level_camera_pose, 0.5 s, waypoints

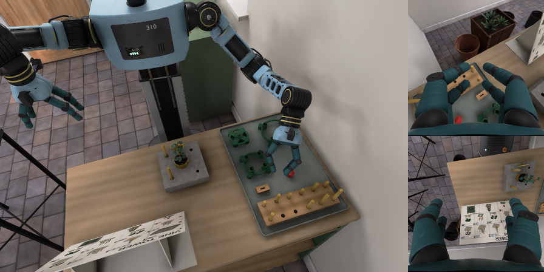R -441 505 453, 0 100 0, 99 0 16, 112, tips 19 -66 131, 19 66 131, -19 66 131, -19 -66 131. L 195 715 381, -23 65 -73, -96 -1 29, 22, tips 18 19 131, 19 -19 131, -19 -19 131, -19 19 131. Base. Camera 951, -5 81 59, 100 6 0
R390626363500600500599500516112t500500500i500500500m500500500r500500500 L549679345477565427404499529022t500500500i500500500m500500500r500500500 B500500500

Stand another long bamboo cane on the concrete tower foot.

L584685338527563427406500466022
